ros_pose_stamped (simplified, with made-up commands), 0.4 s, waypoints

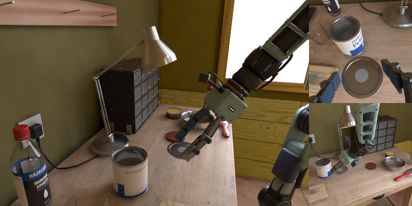R 588 -67 893, 61 -20 -77, -30 -95 0, 89. Camera 853 383 1192, -34 -88 -33, -93 36 1
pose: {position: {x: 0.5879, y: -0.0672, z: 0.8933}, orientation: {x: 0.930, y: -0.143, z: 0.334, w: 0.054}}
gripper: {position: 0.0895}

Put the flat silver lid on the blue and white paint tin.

pose: {position: {x: 0.6603, y: -0.0839, z: 0.9200}, orientation: {x: 0.915, y: -0.213, z: 0.331, w: 0.084}}
gripper: {position: 0.0801}
